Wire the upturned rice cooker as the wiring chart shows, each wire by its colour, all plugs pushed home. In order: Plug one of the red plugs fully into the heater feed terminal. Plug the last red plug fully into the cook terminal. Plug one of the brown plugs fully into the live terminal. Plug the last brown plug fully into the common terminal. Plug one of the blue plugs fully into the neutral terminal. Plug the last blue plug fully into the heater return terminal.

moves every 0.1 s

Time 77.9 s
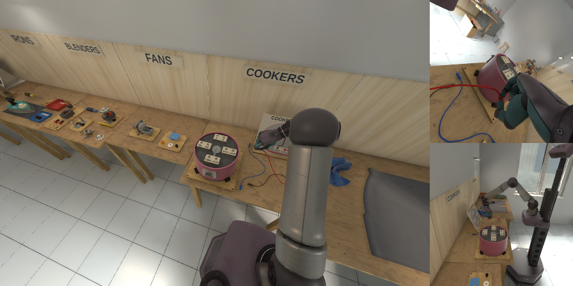C552 R556653362476597508404478481001t518534606i518556608m507545563r490543556l478542551e554559307

R465477508486519502500
R465478508486519502500
R465479508486519502500
R464479507485519503500
R464480507485518503500
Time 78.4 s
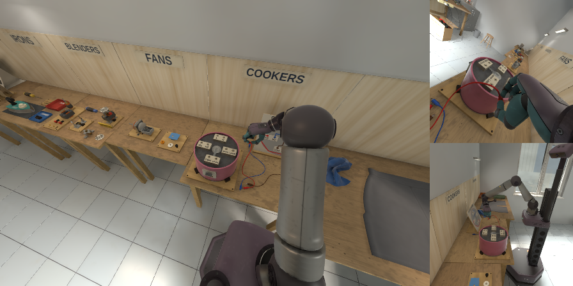C552 R541644365474597494404475513001t518534606i518556608m507545563r490543556l478542551e547555303

R463481506485518504500
R463483506485518504500
R462484505484517504500
R461486506484517505500
R460487506484517505500
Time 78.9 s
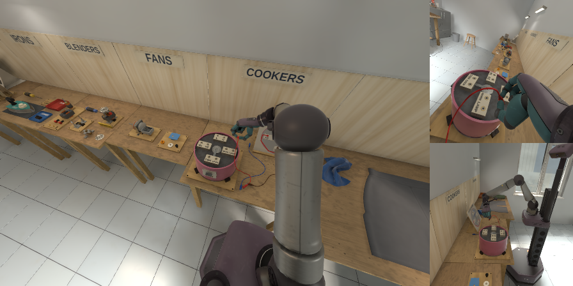C552 R525638368466592480412477542001t518534606i518556608m507545563r490543556l478542551e541552300

R458490506484517505500
R457493505484516505500
R455497505483516505500
R454500506483516505500
R453504506483516505500
